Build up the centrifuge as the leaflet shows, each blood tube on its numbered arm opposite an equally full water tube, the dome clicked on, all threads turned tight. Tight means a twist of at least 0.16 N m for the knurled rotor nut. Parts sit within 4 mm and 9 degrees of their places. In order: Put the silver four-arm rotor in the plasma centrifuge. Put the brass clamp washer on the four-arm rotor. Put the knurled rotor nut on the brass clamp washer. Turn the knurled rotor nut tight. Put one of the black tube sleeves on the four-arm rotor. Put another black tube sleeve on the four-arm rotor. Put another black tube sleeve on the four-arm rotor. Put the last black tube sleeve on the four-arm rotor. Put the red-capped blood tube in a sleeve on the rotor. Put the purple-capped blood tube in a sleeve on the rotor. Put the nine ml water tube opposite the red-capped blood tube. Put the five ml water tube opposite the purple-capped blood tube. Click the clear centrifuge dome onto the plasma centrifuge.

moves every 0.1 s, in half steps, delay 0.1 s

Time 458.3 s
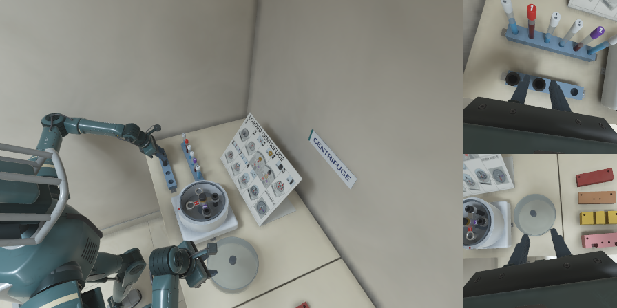C548 R489702321543587526552500414043e469675234 L427742461546587519539500408039e327687453

L498516499
L500508500
hold
hold
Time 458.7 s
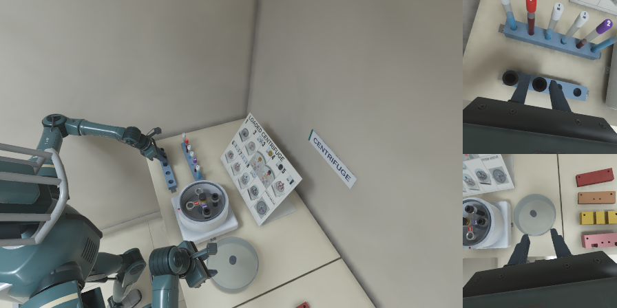C548 R489702321543587526552500414043e469675234 L426744461546587519539500408039e327688453

hold
L500498500500500500461
hold
hold
L500500500
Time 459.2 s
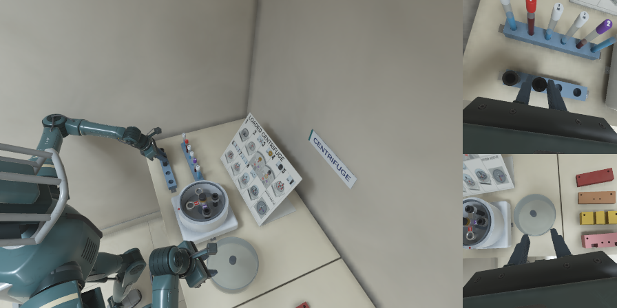C548 R489702321543587526552500414043e469675234 L426744461546587519539500408028e327688453

L500496500
L500486500e497492501
L501470498e497488501
L503454495500502500500e502486501
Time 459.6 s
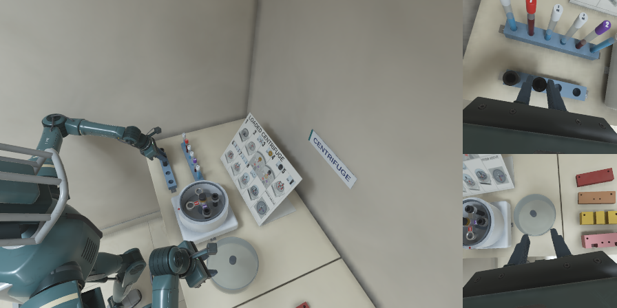C548 R489702321543587526552500414043e469674234 L426742461546587520539500408028e326686453

L509438489500506500500
L518426481500510500500
L528422468500514500500
L538420458500520500500
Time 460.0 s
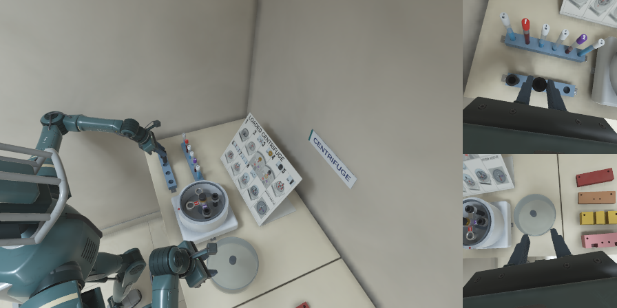C548 R489702321543587526552500414043e469674234 L429728458547587517534500406028e329684453

L543422450500522500500
L547428445500524500500
L551438442500526500500
L554452438500528500500
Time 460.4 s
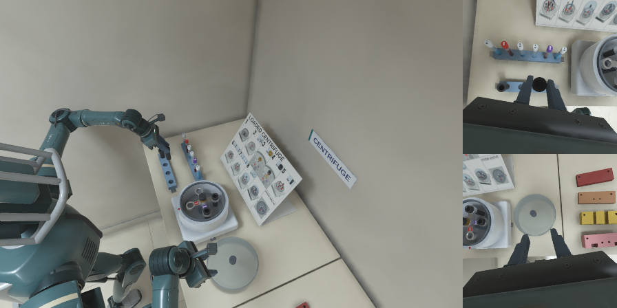C548 R489702321543587526552500414043e469674234 L439712447549587509518500402028e341681455

L558470431500530500500e569486501
L563486427498534499500e572490497
L566496424498536499500e575492492
L567500422500534500500
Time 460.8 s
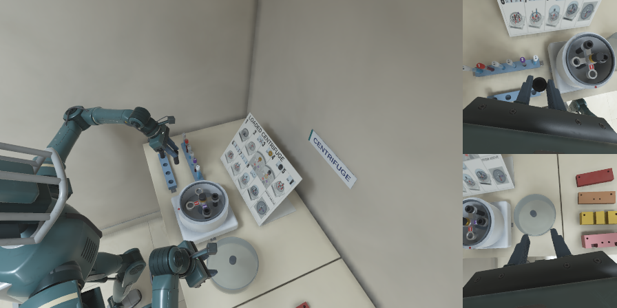C548 R489702321543587526552500414043e469674234 L451707432550587497494500400028e357679455

L565500421501534498500
L565498421499536497500
L561504428498534499500
L553510435500530500500
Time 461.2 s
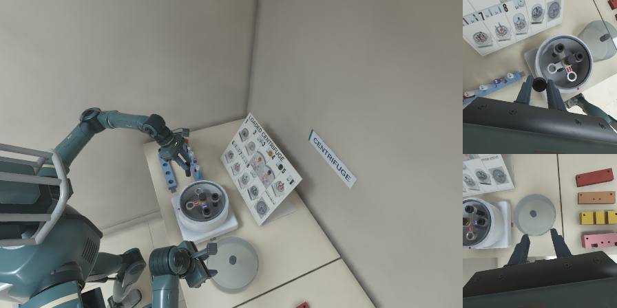C548 R489702321543587526552500414043e469675234 L466707416548587484469500405028e374679451

L542516449500522500500
L529522464500516500500
L518520481
L507516493
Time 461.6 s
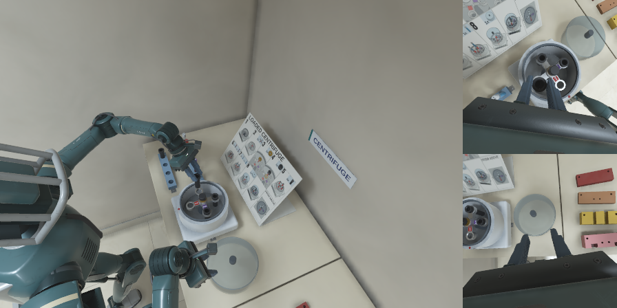C548 R489702321543587526552500414043e469675234 L474711406544587477454500411028e383681447

L500508500501500498500
L499504502
hold
L500502500
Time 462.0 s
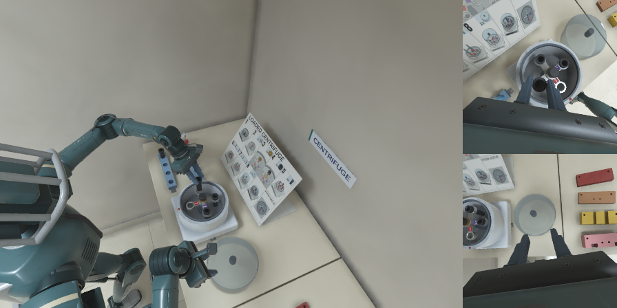C548 R489702321543587526552500414043e469675234 L474712405545587478454501411028e383681447

hold
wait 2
L498502499
L498506499
L498508499
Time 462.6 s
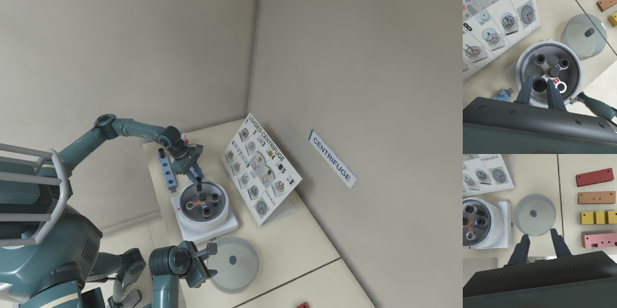C548 R489702321543587526552500414043e469675234 L474713405545587478454501411028e382682447

L498510499
L498512499
L500514500
L500512500
